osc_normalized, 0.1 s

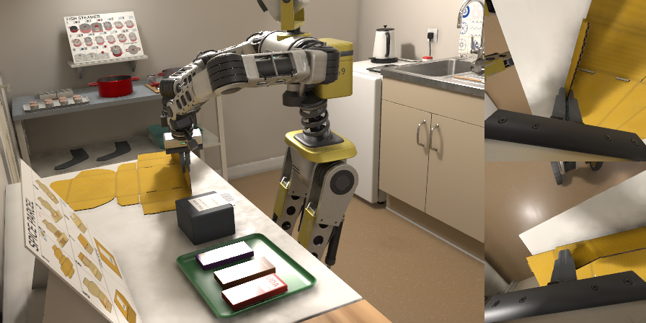R 402 -230 898, 0 0 -100, 8 100 0, 0. L 413 12 901, -3 -26 -97, 100 -6 -1, 3. Base. Camera 611 1445 1434, -24 -91 -34, -96 28 -6

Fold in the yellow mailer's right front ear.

[0.064, 0.038, -0.002, 0.000, 0.000, 0.000, 1.00, 0.000, 0.000, 0.000, 0.000, 0.000, 0.000, 1.00, 0.000, 0.000, 0.000]
